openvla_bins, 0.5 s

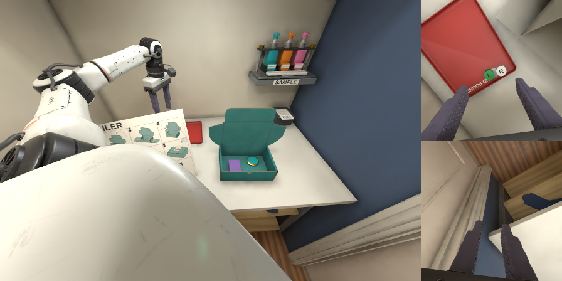R 437 210 240, 21 49 85, -80 -41 43, 30. L -232 -149 690, -6 71 70, -34 64 -69, 76. Base. Head 50 44. Camera 558, 0 -73 -69

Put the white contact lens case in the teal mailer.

128 128 128 128 128 128 59 112 186 183 129 98 101 152 128 128 128 128 128
